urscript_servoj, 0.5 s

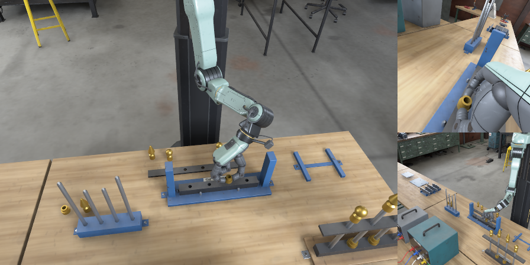R joints -37 10 95 -41 -97 104, 567 186 51, 30 11 -95, 36 -93 0, 12, tips 22 35 129, 23 77 131, 8 54 76, -13 52 68. Torso joints 749. Camera 1143 149 881, -69 -9 -72, -13 99 1
servoj([-0.6432, 0.1733, 1.6634, -0.7113, -1.6902, 1.8099])
rq_move(229)
set_thumb([0.022, 0.035, 0.129])
set_index([0.023, 0.077, 0.131])
set_middle([0.008, 0.054, 0.076])
set_ring([-0.013, 0.052, 0.068])
set_torso([0.749])

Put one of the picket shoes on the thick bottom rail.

servoj([-0.6432, 0.1687, 1.6359, -0.7094, -1.6657, 1.8309])
rq_move(255)
set_thumb([0.022, 0.041, 0.126])
set_index([0.024, 0.070, 0.128])
